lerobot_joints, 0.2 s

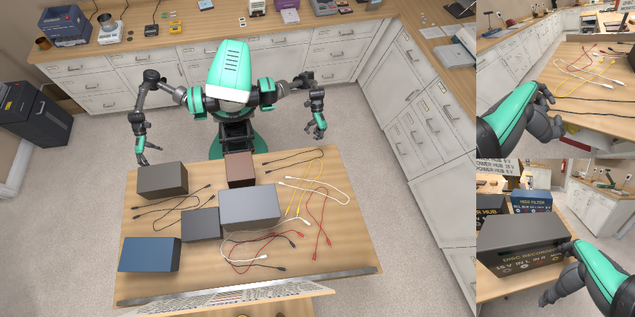R joints 94 132 -57 127 110 -55 45, 403 -459 104, 28 39 -88, 82 -57 1, 96, tips 15 -12 123, 23 103 125, 4 110 124, -13 107 122, -28 104 102. L joints 136 122 -81 138 90 -79 60, 398 392 99, 27 -39 -88, -82 -57 0, 14, tips 18 -26 107, 17 -67 108, 7 -43 74, -10 -41 66, -22 -39 59. Torso joints 100. Base. Camera 949 -18 1110, -43 0 -90, 12 99 -5
{"right_j1.pos": 93.8, "right_j2.pos": 132.4, "right_j3.pos": -56.8, "right_j4.pos": 127.1, "right_j5.pos": 109.6, "right_j6.pos": -54.5, "right_j7.pos": 44.7, "right_grip.pos": 100, "right_thumb_x.pos": 15.0, "right_thumb_y.pos": -12.1, "right_thumb_z.pos": 123.0, "right_index_x.pos": 22.6, "right_index_y.pos": 103.3, "right_index_z.pos": 125.1, "right_middle_x.pos": 3.9, "right_middle_y.pos": 110.1, "right_middle_z.pos": 124.5, "right_ring_x.pos": -12.5, "right_ring_y.pos": 106.8, "right_ring_z.pos": 121.6, "right_little_x.pos": -28.1, "right_little_y.pos": 104.4, "right_little_z.pos": 102.2, "left_j1.pos": 136.3, "left_j2.pos": 122.3, "left_j3.pos": -80.5, "left_j4.pos": 137.7, "left_j5.pos": 90.4, "left_j6.pos": -79.1, "left_j7.pos": 60.3, "left_grip.pos": 15, "left_thumb_x.pos": 17.7, "left_thumb_y.pos": -26.1, "left_thumb_z.pos": 106.6, "left_index_x.pos": 17.5, "left_index_y.pos": -67.0, "left_index_z.pos": 108.0, "left_middle_x.pos": 6.5, "left_middle_y.pos": -43.5, "left_middle_z.pos": 74.3, "left_ring_x.pos": -9.8, "left_ring_y.pos": -40.5, "left_ring_z.pos": 65.5, "left_little_x.pos": -21.7, "left_little_y.pos": -39.1, "left_little_z.pos": 59.1, "t1.pos": 100.4, "forward.pos": 0.0, "left.pos": 0.0, "turn_left.pos": 0.0}

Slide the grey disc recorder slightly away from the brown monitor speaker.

{"right_j1.pos": 93.5, "right_j2.pos": 131.9, "right_j3.pos": -56.9, "right_j4.pos": 126.5, "right_j5.pos": 109.2, "right_j6.pos": -54.1, "right_j7.pos": 44.9, "right_grip.pos": 100, "right_thumb_x.pos": 14.9, "right_thumb_y.pos": -12.0, "right_thumb_z.pos": 123.1, "right_index_x.pos": 23.2, "right_index_y.pos": 124.0, "right_index_z.pos": 114.5, "right_middle_x.pos": 3.7, "right_middle_y.pos": 107.3, "right_middle_z.pos": 124.8, "right_ring_x.pos": -12.6, "right_ring_y.pos": 106.7, "right_ring_z.pos": 121.6, "right_little_x.pos": -28.1, "right_little_y.pos": 104.3, "right_little_z.pos": 102.2, "left_j1.pos": 136.3, "left_j2.pos": 122.0, "left_j3.pos": -80.5, "left_j4.pos": 137.7, "left_j5.pos": 90.3, "left_j6.pos": -79.1, "left_j7.pos": 60.5, "left_grip.pos": 15, "left_thumb_x.pos": 17.6, "left_thumb_y.pos": -26.0, "left_thumb_z.pos": 106.7, "left_index_x.pos": 17.5, "left_index_y.pos": -67.3, "left_index_z.pos": 108.3, "left_middle_x.pos": 6.5, "left_middle_y.pos": -42.7, "left_middle_z.pos": 73.9, "left_ring_x.pos": -9.8, "left_ring_y.pos": -40.6, "left_ring_z.pos": 65.4, "left_little_x.pos": -21.6, "left_little_y.pos": -39.1, "left_little_z.pos": 59.1, "t1.pos": 100.3, "forward.pos": 0.0, "left.pos": -1.2, "turn_left.pos": 0.0}
